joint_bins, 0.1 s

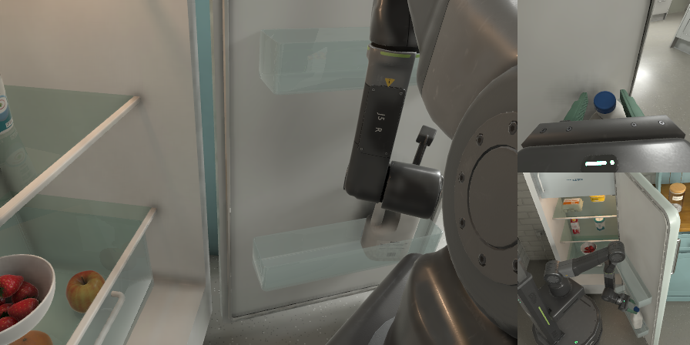R joints 48 78 104 19 -67 1, 307 -471 68, 34 -84 -42, -92 -38 0, 60. Torso joints 220. Camera 92 201 469, 58 -61 -54, -71 -70 3

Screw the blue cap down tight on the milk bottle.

128 128 128 129 129 127 147 128
